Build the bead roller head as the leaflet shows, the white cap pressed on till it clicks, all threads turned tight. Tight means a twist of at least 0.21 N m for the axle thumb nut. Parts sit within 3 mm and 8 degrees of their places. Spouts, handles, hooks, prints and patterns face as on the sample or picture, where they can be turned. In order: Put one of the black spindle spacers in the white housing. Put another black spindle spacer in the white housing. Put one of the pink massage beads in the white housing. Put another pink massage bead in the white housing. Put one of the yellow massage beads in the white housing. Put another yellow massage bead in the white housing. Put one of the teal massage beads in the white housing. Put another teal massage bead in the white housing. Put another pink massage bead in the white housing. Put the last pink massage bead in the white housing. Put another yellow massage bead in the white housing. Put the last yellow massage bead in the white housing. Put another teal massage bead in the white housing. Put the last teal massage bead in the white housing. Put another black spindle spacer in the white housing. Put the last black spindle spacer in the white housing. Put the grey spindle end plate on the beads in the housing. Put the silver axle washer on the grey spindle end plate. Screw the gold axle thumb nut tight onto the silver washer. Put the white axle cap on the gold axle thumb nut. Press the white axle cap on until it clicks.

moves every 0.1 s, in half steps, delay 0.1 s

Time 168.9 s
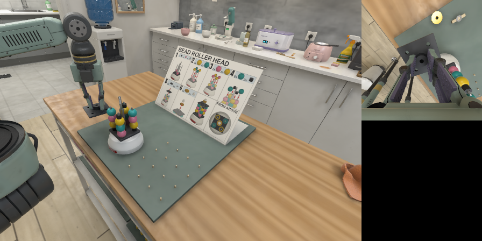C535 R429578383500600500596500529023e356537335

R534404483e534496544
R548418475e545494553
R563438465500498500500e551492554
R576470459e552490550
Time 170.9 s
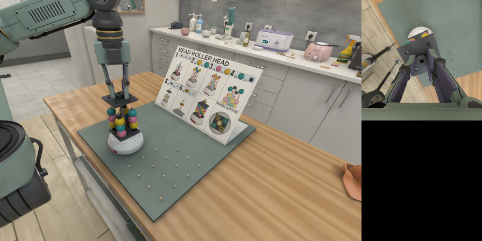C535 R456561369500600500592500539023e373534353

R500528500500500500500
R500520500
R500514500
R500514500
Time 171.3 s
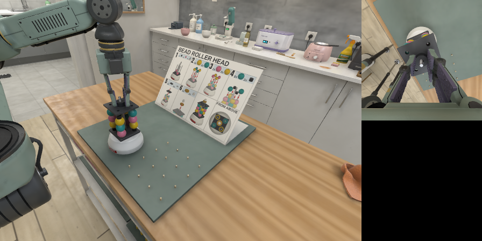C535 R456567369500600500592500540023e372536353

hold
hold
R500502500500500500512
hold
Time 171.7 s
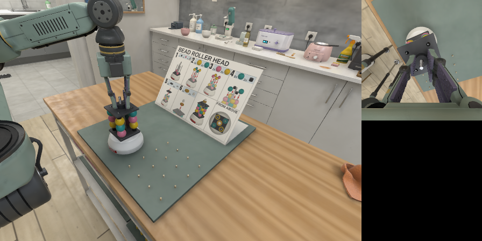C535 R456569369500600500592500540023e372537354

hold
hold
hold
hold
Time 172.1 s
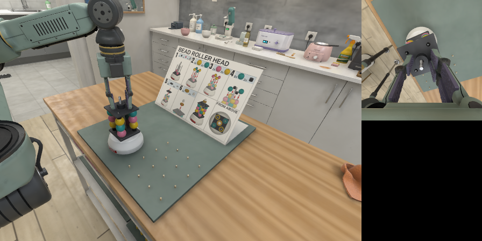C535 R456569369500600500592500540036e372537354

R500496500
R500480500
R500464500
R498452503500502500500
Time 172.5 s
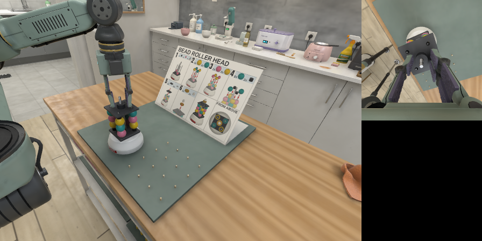C535 R456567369500600500592500540036e372536353

R497450512500506500500
R496464530500518500500
R494480550500528500500e515502514
R493498559499534502500e509502508
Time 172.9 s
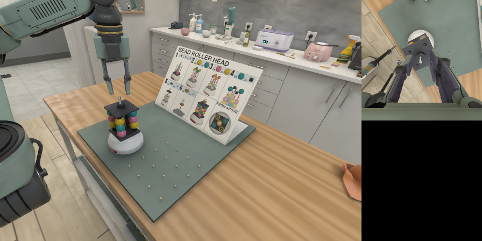C535 R455558373501600500595499531036e374533354

R491510558502534501500e507508509
R492522551502536501500e500508504
R492534549500536500500e497510505
R492544544500536500500e496526511
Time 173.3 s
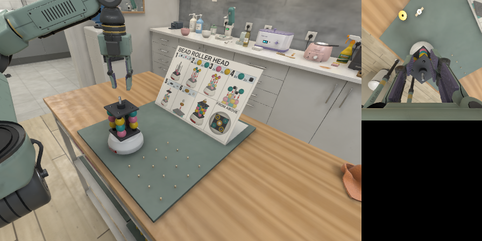C535 R453561386500600500600500505036e376535356

R494550541503536499500e495524509
R493550538503536499500e495512501
R493548538500536500500e496520507
R493550538500534500500e498526511
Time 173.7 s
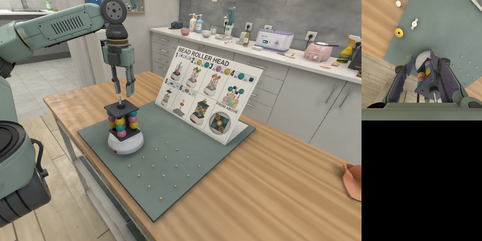C535 R452571395500600500598500478036e375539357

R495552539501536498500e498512503
R493550538503536499500e498510503
R492548540502534501500e498526511
R494552541500536500500e503540518
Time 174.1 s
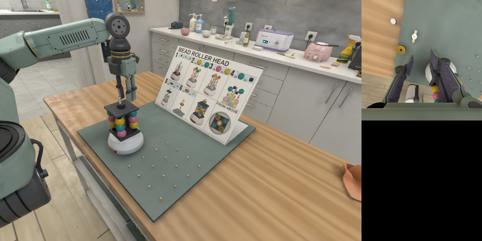C535 R450582403500600500588500453036e375543359

R493550538500534500500e502536515
R495542532501530498500e501512505
R497532524503524499500e501494498
R498518515502514501500e501492498
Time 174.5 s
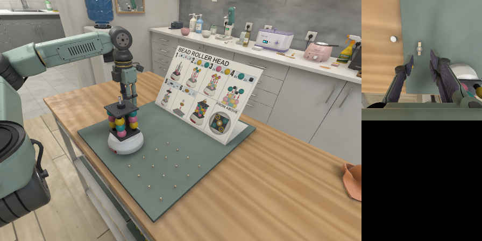C535 R449593411500600500574500433036e375549362

hold
hold
hold
R498518499500500500494
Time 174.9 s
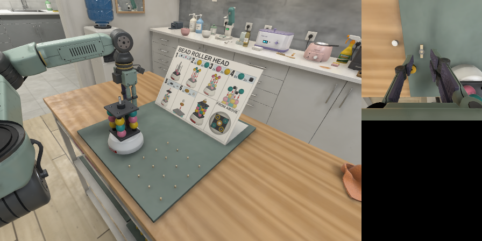C535 R449594412500600500571500430036e376548362

R498536499
R498544499
R498542499
R498538499
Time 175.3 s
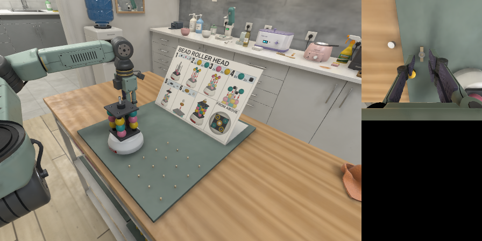C535 R449601412500600500571500430030e375551362

R500532500
R500518500
R500506500
hold
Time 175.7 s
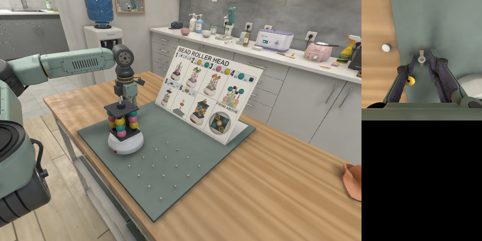C535 R449607412500600500571500430030e374554362

hold
R500498500500498500478
hold
R500500500
hold
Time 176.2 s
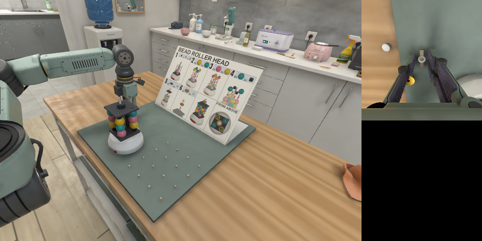C535 R449607412500600500572500431024e374554362

hold
hold
hold
hold
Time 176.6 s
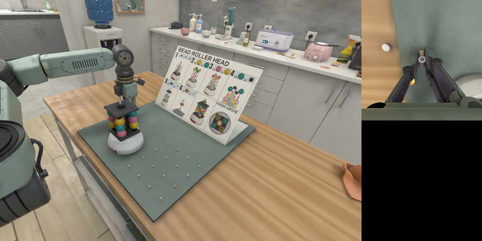C535 R449607412500600500572500431013e374554362

R500496500
R501482498
R500462496500498500500
R501444487500492500500
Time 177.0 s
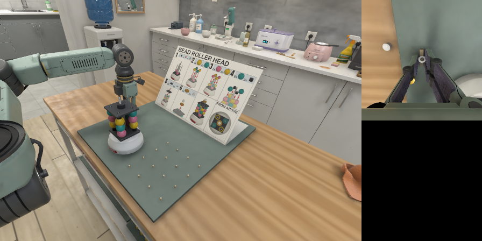C535 R449605412500600500572500431013e374553362

R503430476500486500500
R507418465500478500500
R508410456500472500500
R507408453498470499500
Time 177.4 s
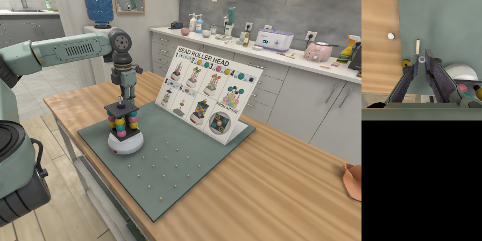C535 R449591407500600501579501438013e374545359

R507408453498470499500
R508408451497470501500e509462485
R510410448497470501500e510478495
R512426437499468502500e507486497
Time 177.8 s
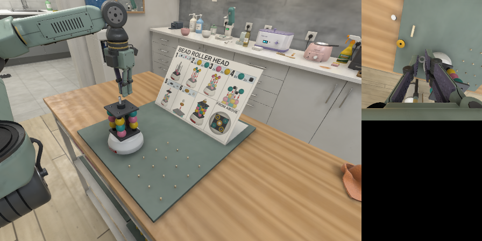C535 R451570396500600501591500458013e375534354

R513442424500466500500e503494499
R513464412498468499500e496498495
R514486410497472501500e494498494
R511498427497478501500e498502499
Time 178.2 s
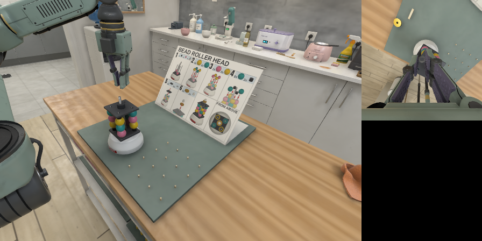C535 R454557380500600501598500481013e375532353

R508502451498486499500e499504502
R505502475
hold
R500502500
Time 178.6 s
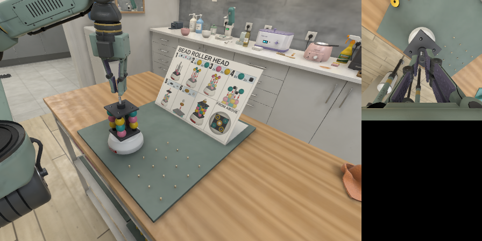C535 R456557369500600501600500492013e374532353

R500502500
R500502500
R500510500
R498518499
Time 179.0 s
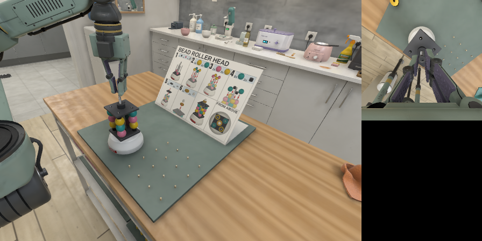C535 R456557369500600500600500492013e374532353

R498518499
R500514500
R500512500
R500512500
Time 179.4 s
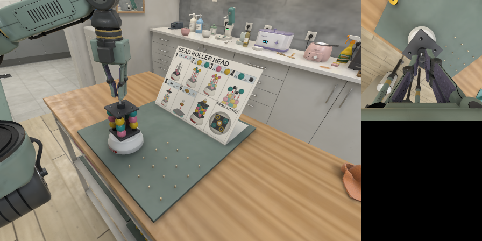C535 R456560368500600500600500492013e373534353

R500514500
R500516500
R500520500
R500520500
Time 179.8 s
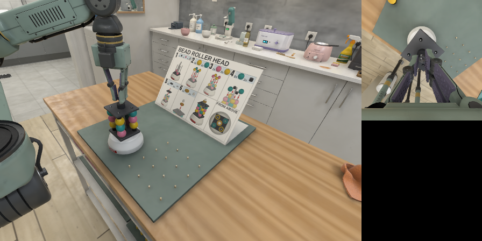C535 R456564368500600500600500492013e373535353

R500512500
hold
hold
R500500500500500500521
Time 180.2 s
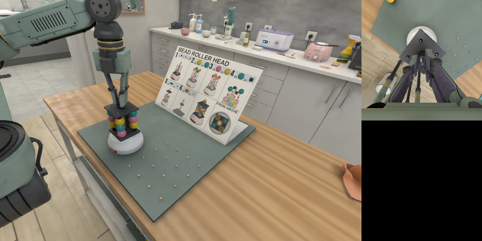C535 R456566368500600500600500492013e372536353

hold
hold
hold
hold
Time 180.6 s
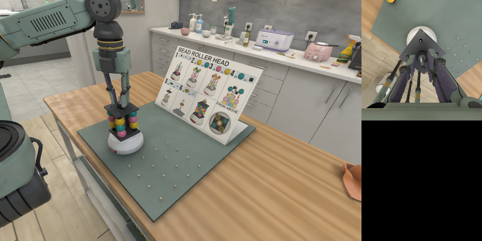C535 R456566368500600500600500492028e372536353

hold
R500496500
R500482500
R500464500
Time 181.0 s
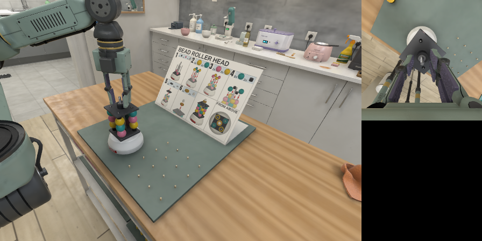C535 R456566368500600500600500492034e372536353

R499452502500498500500
R496450507
R485460528500492500500
R473476549499486502500
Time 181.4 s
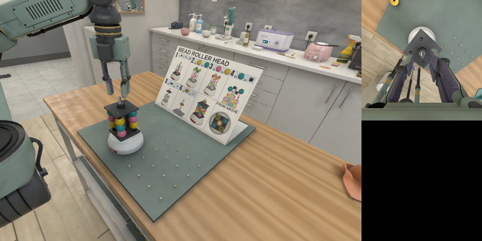C535 R455557369501600500600499493034e374532352

R463504566499480502500
R459530573502476501500
R462556568502474501500
R467574559500474500500
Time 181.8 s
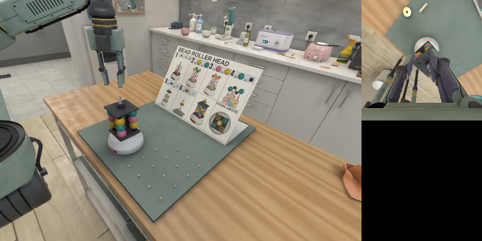C535 R448557382500600500600500507034e372533351

R471582552501476498500e476546502
R469586551503476499500e477548503
R472584551502476501500e481536500
R473582549502476501500e485510491
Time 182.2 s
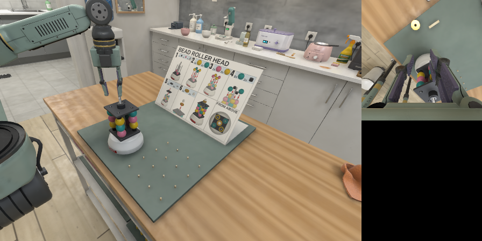C535 R441574394500600500597500525034e367542352

R473580549500476500500e487504490
R473570545501480498500
R479556534503484499500
R487540522502488501500
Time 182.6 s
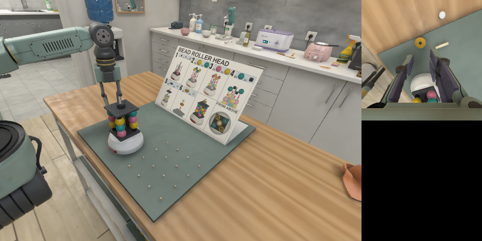C535 R435591405500600499591500542034e364545351

R496518511
hold
hold
hold
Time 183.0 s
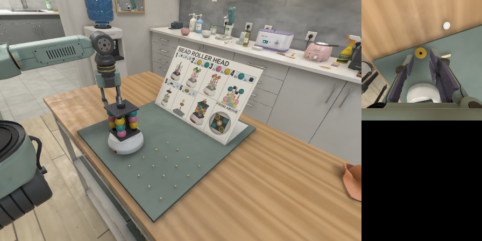C535 R433596408500600500589500546034e364548351

hold
R498516499500500500511
R497532498
R497538498
R498536499
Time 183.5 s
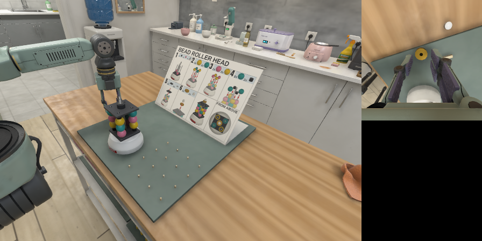C535 R433599408500600500589500546042e363549351

R498532499
R500528500
R500516500
hold
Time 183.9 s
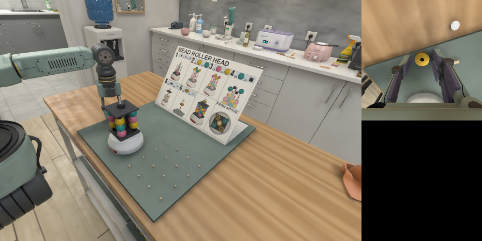C535 R433606407500600500589500546045e362552351

hold
R501500498500500500475
hold
R500500500
